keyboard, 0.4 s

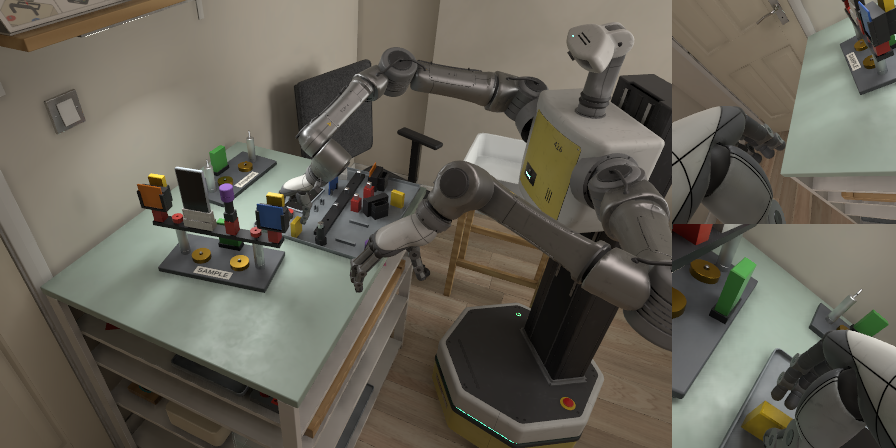R -113 809 1082, 0 100 0, -90 0 43, 28, tips 15 29 134, 25 72 136, 7 73 136, -11 44 71. L 102 639 674, 0 100 0, 99 0 12, 104, tips 9 10 133, 25 -112 135, 6 -113 135, -11 -113 131. Base. Camera 872, 0 61 79, 100 0 0

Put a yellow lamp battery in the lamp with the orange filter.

R> f6 w1 x1 thumb 0 1 0 index 0 -2 0 middle 0 -1 0
